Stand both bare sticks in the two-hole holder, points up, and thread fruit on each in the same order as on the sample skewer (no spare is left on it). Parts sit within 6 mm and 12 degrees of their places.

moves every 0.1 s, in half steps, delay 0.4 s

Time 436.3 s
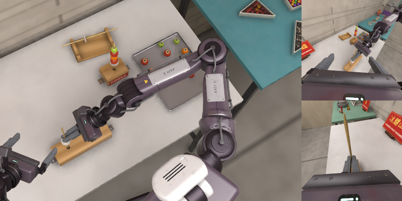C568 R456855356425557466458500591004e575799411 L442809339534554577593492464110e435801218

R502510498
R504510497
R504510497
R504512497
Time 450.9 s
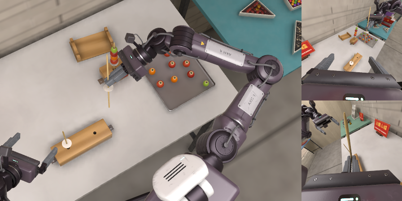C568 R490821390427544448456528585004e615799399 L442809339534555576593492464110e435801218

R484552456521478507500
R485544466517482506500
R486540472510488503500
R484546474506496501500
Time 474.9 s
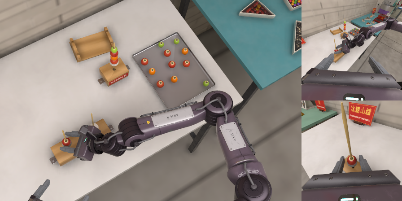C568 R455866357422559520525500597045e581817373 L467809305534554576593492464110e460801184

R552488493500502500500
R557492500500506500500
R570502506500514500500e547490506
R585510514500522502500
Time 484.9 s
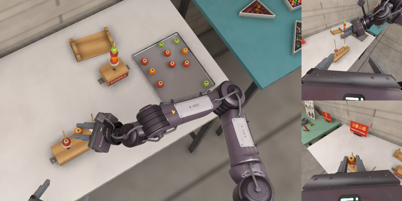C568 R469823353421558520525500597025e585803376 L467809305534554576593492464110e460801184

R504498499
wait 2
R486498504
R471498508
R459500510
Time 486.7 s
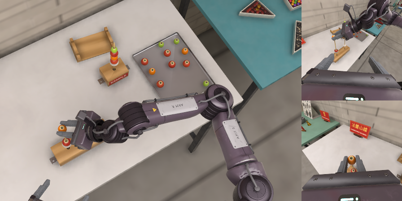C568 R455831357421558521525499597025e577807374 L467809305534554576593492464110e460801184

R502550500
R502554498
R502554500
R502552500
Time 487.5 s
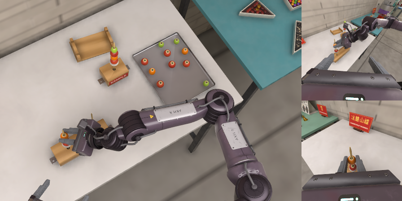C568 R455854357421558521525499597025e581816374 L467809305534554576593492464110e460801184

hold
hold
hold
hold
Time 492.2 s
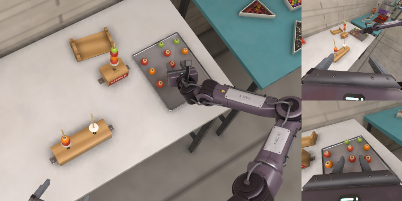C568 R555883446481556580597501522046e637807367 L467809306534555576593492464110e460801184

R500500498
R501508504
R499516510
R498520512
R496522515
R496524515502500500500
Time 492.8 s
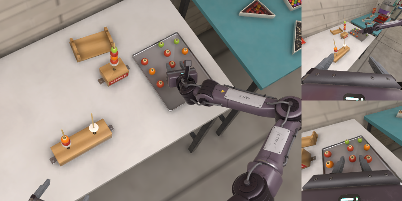C568 R555884446481556580597501522046e636808367 L467809306534555576593492464110e460801184

R498522512502500498497
R499518510
R499512508
R500506502500500500496
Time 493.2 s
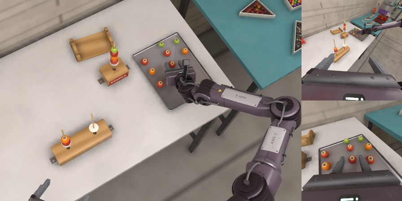C568 R554889450481556581598500522046e633811368 L467809306534555576593492464110e460801184

hold
hold
hold
R500496498500500500497
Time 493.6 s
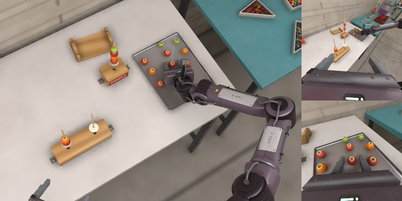C568 R554892452482556581598500522046e631813369 L467809306534555576593492464110e460801184

hold
R500498498500500500497
hold
R500498498500500500497
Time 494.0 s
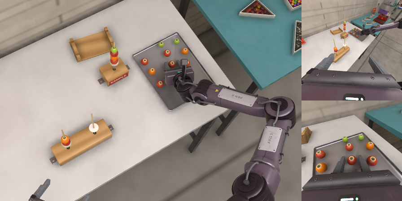C568 R554892452482556581598500522039e631813369 L467809306534555576593492464110e460801184

hold
R500496498500500502497
hold
R502498498502500500497
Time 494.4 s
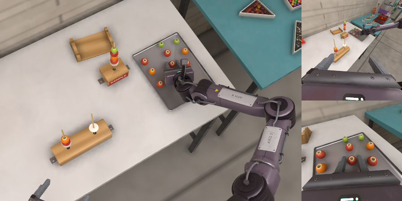C568 R554892452482557581598500522033e631813369 L467809306534555576593492464110e460801184

hold
hold
hold
R501494496
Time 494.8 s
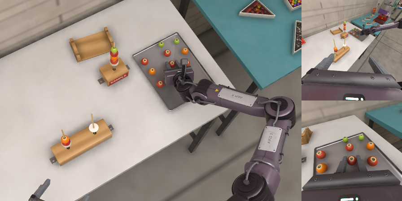C568 R554892452482556581598500522029e631813369 L467809306534555576593492464110e460801184

R501478496
R500460498
R500446498
R497438492
R489436481500496500500
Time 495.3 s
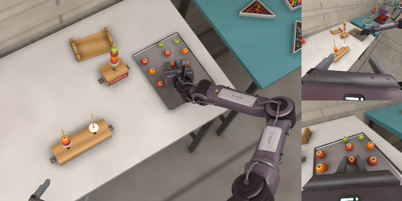C568 R554892452482556581598500522029e632813369 L467809306534555576593492464110e460801184

R479440469500490500500
R467442454500484500500
R458440441500478500500
R450440430500474500500
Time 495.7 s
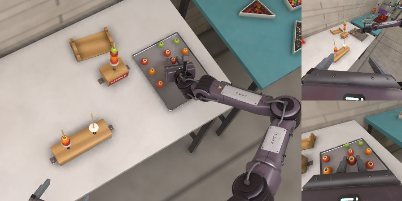C568 R553878450481556581597500524029e635808367 L467809306534555576593492464110e460801184

R443440423500470500500
R438444420500468500500
R438448418500466500500
R436450416500464500500
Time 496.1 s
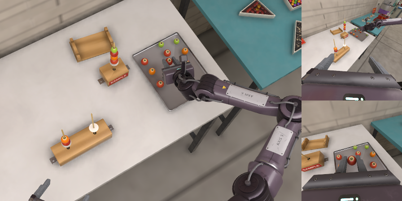C568 R545867440470556577593500536029e639803365 L467809306534555576593492464110e460801184

R436452414500462500500
R436454414498462500500
R434456414500464500500
R433458412500464500500
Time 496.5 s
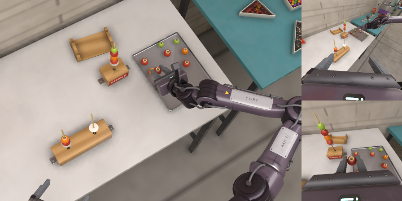C568 R529853420449556566579499561029e641801364 L467809306534555576593492464110e460801184

R433460412500464500500
R434462414500466500500e457514524
R432462415498468502500e449512525
R432462415500472500500
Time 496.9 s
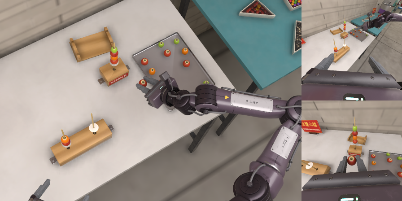C568 R516845403435556551561499579029e637803366 L467809306534555576593492464110e460801184

R434464416500476500500
R435466422500482500500
R437470426500488500500
R433470426
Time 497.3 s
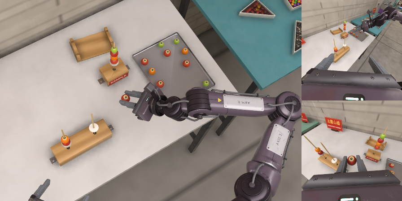C568 R501837384424556533540500592029e626806372 L467809306534555576593492464110e460801184

R431470427
R430472433e387492504
R436478444e402486495
R453484466
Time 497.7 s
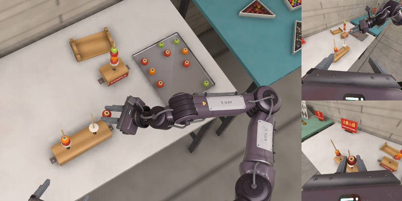C568 R486830368421556523528500596029e606809377 L467809306534555576593492464110e460801184

R472490486
R489496495
hold
hold
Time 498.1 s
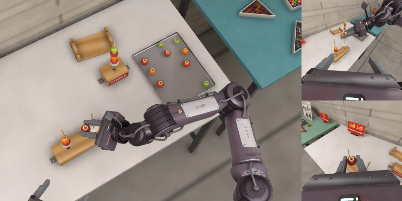C568 R469824354421556524528499596029e585806376 L467809305534554576593492464110e460801184

hold
hold
hold
hold
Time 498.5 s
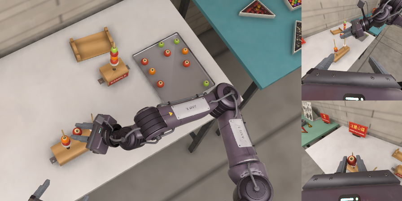C568 R468824353421556524528500596029e583806376 L467809305534554576593492464110e460801184

R504498501
R506500501
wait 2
R502498500
hold
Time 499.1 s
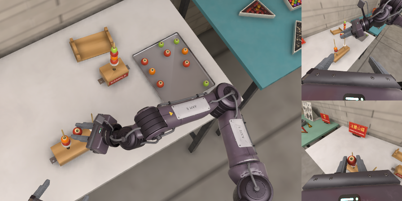C568 R468824354421556524528500596029e583806376 L467809305534554576593492464110e460801184

R494498501
R480498505
R467498511
R460498514
R457502512
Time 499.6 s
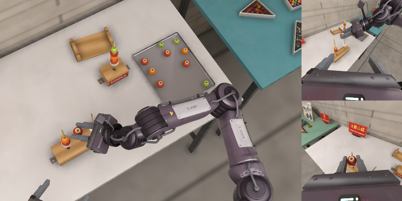C568 R467824354421556523528500596029e583806376 L467809305534554576593492464110e460801184

R463506511
R477510507
R490516503
R498520502
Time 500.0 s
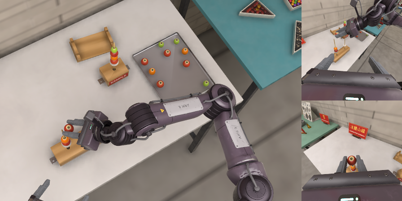C568 R458825357421556523528500596029e577807374 L467809305534554576593492464110e460801184

R502520500
R504520499
R504522499
R504526499
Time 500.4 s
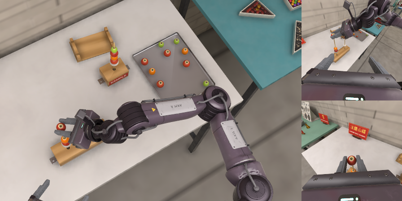C568 R454828358421556524528500596029e575808373 L467809305534554576593492464110e460801184

R504532497
R504538497
R504546497
R506552497
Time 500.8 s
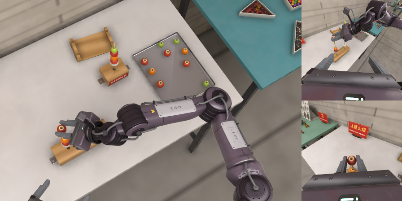C568 R454834358421556524528500596029e577811373 L467809305534554576593492464110e460801184

R506552497
R506542497
R506530497
R504516497500500500517
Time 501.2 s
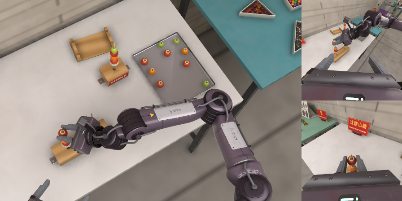C568 R455846357421556524528500596029e579815373 L467809305534554576593492464110e460801184

hold
R502498500
hold
hold
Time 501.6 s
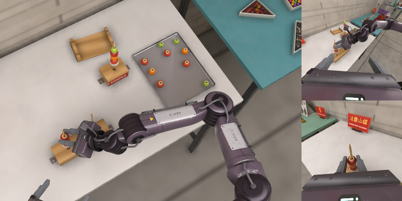C568 R455852357421556524528500596029e581818373 L467809305534554576593492464110e460801184

hold
hold
hold
R519494493
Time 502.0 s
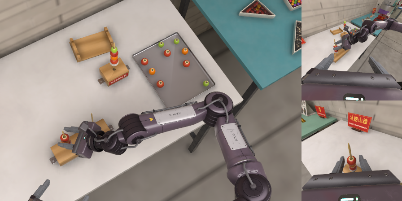C568 R455852357421556524528500596046e581818373 L467809305534554576593492464110e460801184

R537490489500500500497
R547488489
R549488489
R552488495
R555490502500502500497
R567498515500506500500
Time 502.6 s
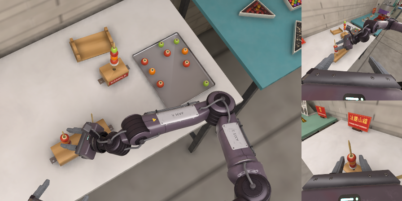C568 R460850355421556524528500596046e585818374 L467809305534554576593492464110e460801184

R580506523500510500500
R592512534500512500500
R595516541500514500500
R591520548500516500500
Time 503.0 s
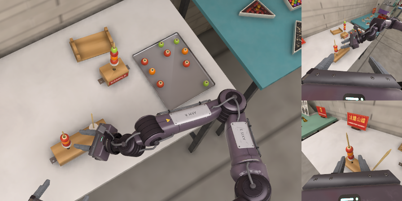C568 R472848355421556525529499596040e596816376 L467809305534554576593492464110e460801184

R588522552500518500497
R587524559500520500500
R583526563500520502500
R578526566500520502500
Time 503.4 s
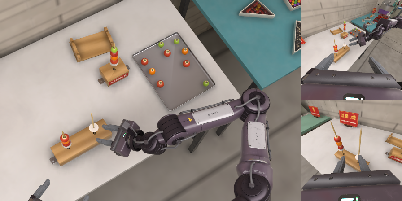C568 R492852363424556532539500592040e617813374 L467809305534554576593492464110e460801184

R574524568502520500500
R568524571502520500500
R565526574500520500500
R559524579500520500500
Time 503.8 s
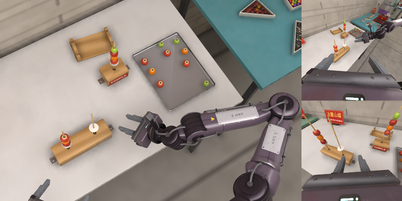C568 R510857377429556543552500585037e636805367 L467809305534554576593492464110e460801184

R558522581500520502500
R554524583500520502500
R548522586502520500500
R543522589500520500500
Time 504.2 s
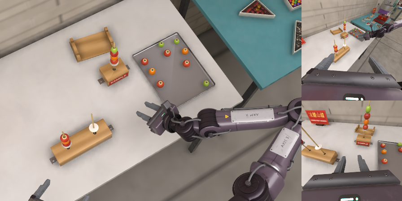C568 R525863393437556554565500576037e645799362 L467809306534555576593492464110e460801184

R539520592500520500500
R536520596500520500500
R532522599500520500500
R526520599502518502500
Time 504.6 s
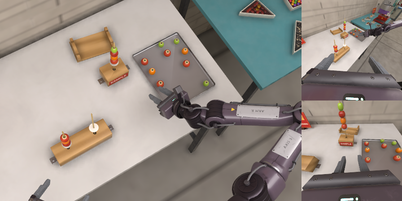C568 R537869412446555563576500565037e646798361 L467809306534555576593492464110e460801184

R518520602502516502500
R512520603500514500500
R506518600500512500500e449532527
R501518591
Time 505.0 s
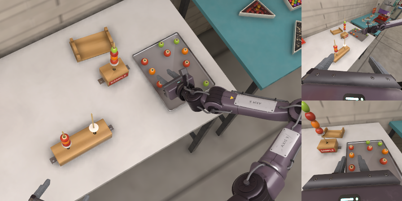C568 R545874438456555572586500552037e642803364 L467809306534555576593492464110e460801184

R493514578502502500500
R493516551
R494510527
R497504508
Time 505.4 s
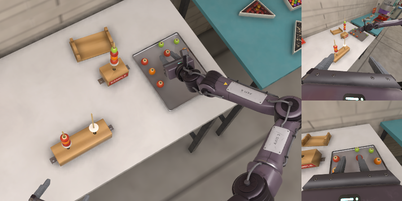C568 R546879461462554575590501545037e632810369 L467809306534555576593492464110e460801184

R500498500
hold
hold
hold
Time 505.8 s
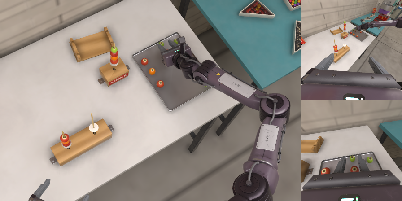C568 R545883469463554575590500544037e626813371 L467809306534555576593492464110e460801184

hold
hold
R497496494
hold
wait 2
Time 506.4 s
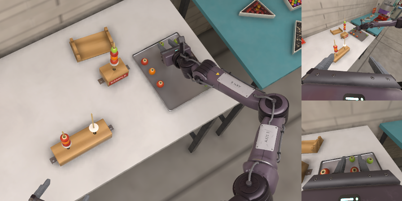C568 R545883469463554575590500544037e625814371 L467809306534555576593492464110e460801184

R497510505
R493522511
R490530516
R492530517500500500497
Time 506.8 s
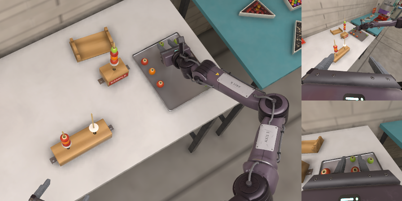C568 R545882469463554575590500544037e625814371 L467809306534555576593492464110e460801184

R494526513500502500496
R495520509
hold
R500500498500500500497
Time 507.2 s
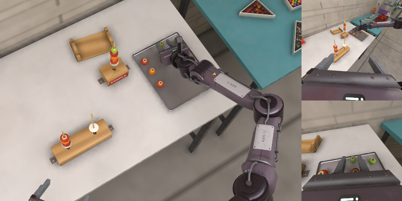C568 R543888472463554575590500544037e619818372 L467809306534555576593492464110e460801184

hold
R500496498500500500497
hold
R500496498500500500497
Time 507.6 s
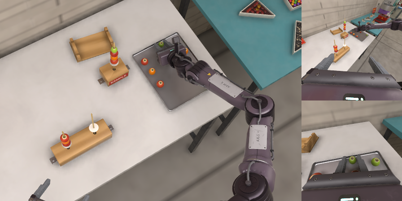C568 R542892474463554575590500544030e617820373 L467809306534555576593492464110e460801184

hold
R501498496500500500497
R501498496
R502498498502500500497
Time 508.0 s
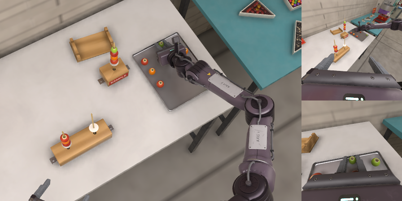C568 R542892474463555575590500544024e616820373 L467809306534555576593492464110e460801184

hold
R502488498
R502470498
R500452498
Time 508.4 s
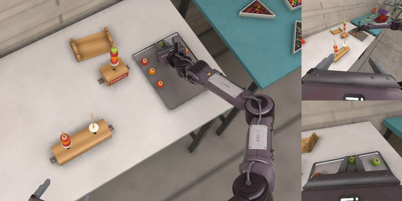C568 R542892474463555575590500544021e616820373 L467809306534555576593492464110e460801184

R499444494
R498442484
R494446471
R490450455
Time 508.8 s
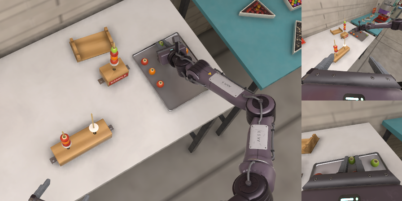C568 R542887474463554576590500544021e619817373 L467809306534555576593492464110e460801184

R483450438
R477450420
R473454411
R469456407
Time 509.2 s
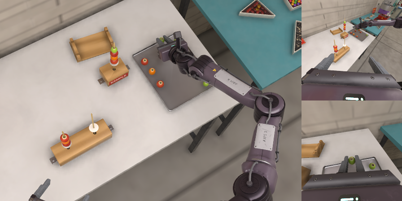C568 R541876470463554576590500544021e625812372 L467809306534555576593492464110e460801184

R467458406498500500500
R465460406
R463462408
R462466412500498500500
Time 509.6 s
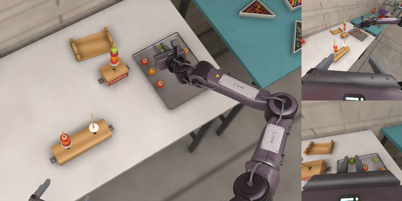C568 R536866452463554576590500544021e631808369 L467809306534555576593492464110e460801184

R465470420500496500500
R463470424500490500500
R459468421500484500500
R454466414500476500500e481494509
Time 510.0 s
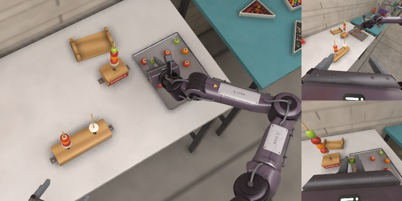C568 R528857432463554575590500544021e631807370 L467809306534555576593492464110e460801184

R449466408500470500500
R447464408500468500500
R447466408500466498500
R445464409500464500500
